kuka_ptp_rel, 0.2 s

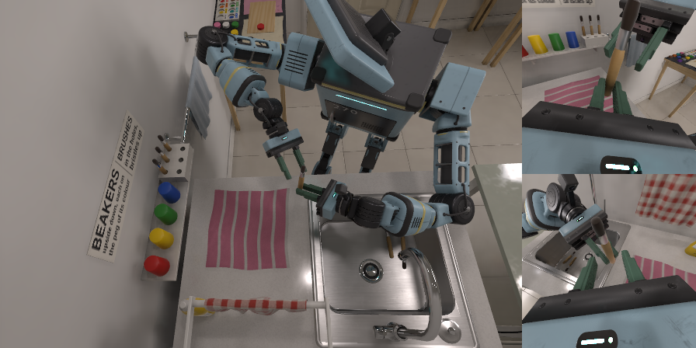R joints -26 125 60 132 66 -24 40, 471 -90 1174, 57 69 -45, 82 -55 18, 45. L joints 84 25 -52 99 109 -49 -53, 498 -58 1133, -2 -98 -21, -97 7 -23, 15. Torso joints 445. Base. Camera 837 79 1975, -35 -29 -89, -46 88 -11

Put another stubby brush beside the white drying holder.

R: PTP_REL {A1 -2.22, A2 3.81, A3 1.67, A4 -2.41, A5 -2.82, A6 -0.36, A7 3.69}
L: PTP_REL {A1 0.05, A2 -0.04, A3 -0.06, A4 0.04, A5 -0.10, A6 0.05, A7 0.11}
L: GRIP(10.3)
